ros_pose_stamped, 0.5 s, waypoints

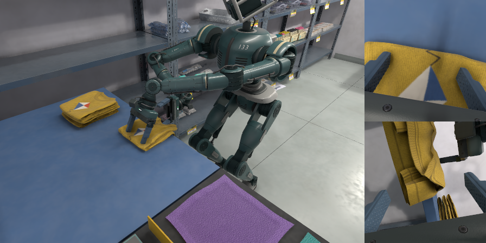R 513 -82 794, 97 22 0, 0 2 100, 107. L 698 -2 824, 51 1 -86, 0 -100 -1, 96. Base. Camera 1086 704 1416, -56 -62 -56, -74 67 0
right_pose: {position: {x: 0.5129, y: -0.0819, z: 0.7944}, orientation: {x: 0.436, y: 0.556, z: 0.550, w: 0.445}}
right_gripper: {position: 0.1073}
left_pose: {position: {x: 0.6978, y: -0.0020, z: 0.8236}, orientation: {x: -0.965, y: -0.002, z: -0.262, w: 0.004}}
left_gripper: {position: 0.0957}
base: {forward: 0.0000, left: 0.0000, turn_left: 0.000}

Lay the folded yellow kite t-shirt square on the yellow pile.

right_pose: {position: {x: 0.5731, y: -0.0688, z: 0.7952}, orientation: {x: 0.438, y: 0.556, z: 0.549, w: 0.445}}
left_pose: {position: {x: 0.6981, y: -0.0019, z: 0.8196}, orientation: {x: -0.966, y: -0.001, z: -0.260, w: 0.006}}
left_gripper: {position: 0.0958}
base: {forward: -0.0002, left: 0.0000, turn_left: 0.000}
